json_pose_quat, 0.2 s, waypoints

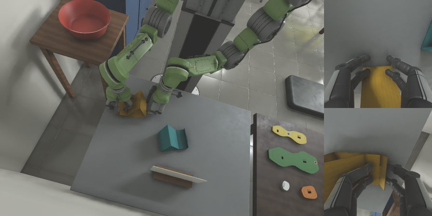R 449 -280 26, -3 4 -100, 28 -96 -4, 25, tips 18 -18 147, 18 24 146, -18 20 148, -18 -20 147. L 415 -144 24, 20 -21 -96, 96 25 14, 36, tips 18 26 147, 18 -26 146, -18 -26 147, -18 26 147. Base. Camera 789 -137 776, -45 5 -89, -23 96 17
{"right": {"position": [0.449, -0.280, 0.026], "rotation": [0.020, -0.990, -0.141, 0.010], "gripper": 0.025, "thumb": [0.018, -0.018, 0.147], "index": [0.018, 0.024, 0.146], "middle": [-0.018, 0.020, 0.148], "ring": [-0.018, -0.020, 0.147]}, "left": {"position": [0.415, -0.144, 0.024], "rotation": [0.146, 0.611, 0.777, -0.022], "gripper": 0.036, "thumb": [0.018, 0.026, 0.147], "index": [0.018, -0.026, 0.146], "middle": [-0.018, -0.026, 0.147], "ring": [-0.018, 0.026, 0.147]}, "base": [0.000, 0.000, 0.000]}

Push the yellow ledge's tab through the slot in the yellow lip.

{"right": {"position": [0.450, -0.282, 0.026], "rotation": [0.035, -0.989, -0.141, 0.010], "gripper": 0.021, "thumb": [0.018, -0.012, 0.147], "index": [0.018, 0.025, 0.146], "middle": [-0.018, 0.020, 0.146], "ring": [-0.018, -0.015, 0.147]}, "left": {"thumb": [0.019, 0.026, 0.147], "index": [0.018, -0.026, 0.147]}}
